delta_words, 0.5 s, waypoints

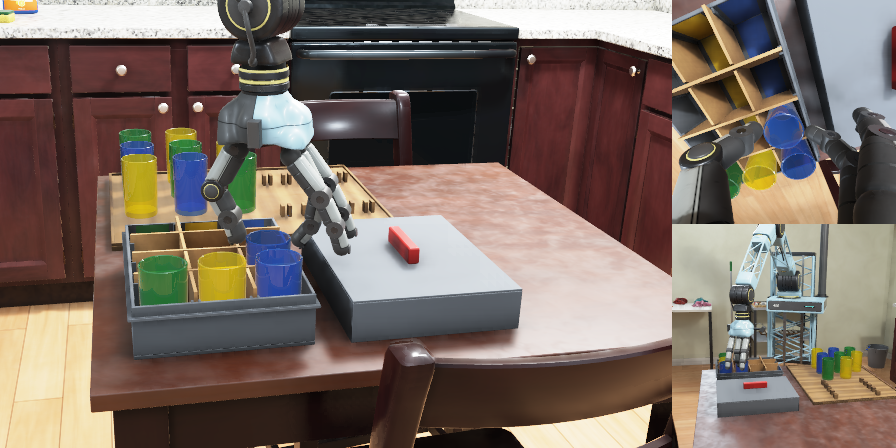R -72 377 1041, 4 100 0, 99 -4 -14, 57, tips 0 -41 176, 30 98 175, 0 39 178, -30 97 175. Camera 1247, 1 33 94, 100 -3 0

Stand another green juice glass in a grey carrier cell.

R left 11 up 47 away 60 ccw 8 open 11t500495500i500525483m500506500r500526483
